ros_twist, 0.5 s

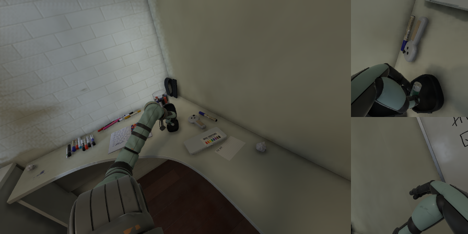R 462 -75 334, 3 97 -24, 96 4 27, 81, tips 13 -10 103, 18 89 104, 3 90 105. L 392 696 53, -5 45 -89, -100 -7 2, 2, tips 13 -30 103, 13 -52 104, 5 -38 53. Camera 188 81 507, 31 78 -55, 83 -50 -24

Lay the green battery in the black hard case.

right_twist: {linear: {x: -0.001, y: 0.000, z: 0.000}, angular: {x: 0.00, y: 0.00, z: 0.00}}
right_gripper: {position: 0.081}
right_thumb: {thumb_x: 0.000, thumb_y: 0.000, thumb_z: 0.000}
right_index: {index_x: 0.000, index_y: 0.000, index_z: 0.000}
right_middle: {middle_x: 0.000, middle_y: 0.000, middle_z: 0.000}
left_twist: {linear: {x: 0.022, y: 0.032, z: -0.001}, angular: {x: 0.00, y: 0.01, z: 0.12}}
left_gripper: {position: 0.000}
left_thumb: {thumb_x: -0.001, thumb_y: 0.003, thumb_z: 0.002}
left_index: {index_x: -0.001, index_y: -0.002, index_z: 0.002}
left_middle: {middle_x: 0.000, middle_y: 0.001, middle_z: -0.002}
